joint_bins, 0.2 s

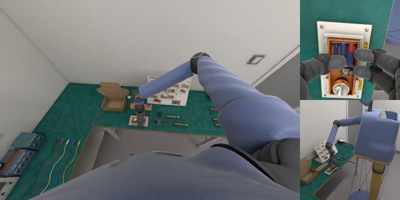R joints 76 14 -118 108 -63 -23 12, 512 37 38, -1 1 -100, -99 17 1, 11, tips 0 -17 159, 15 16 160, -15 16 160. Torso joints 890. Base. Head -5 55. Camera 129 -10 935, 57 -5 -82, -9 -100 0

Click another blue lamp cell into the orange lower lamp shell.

127 128 128 128 129 127 127 18 128 128 128 128 128 128 128 128 128 128 128 128 128 128 128
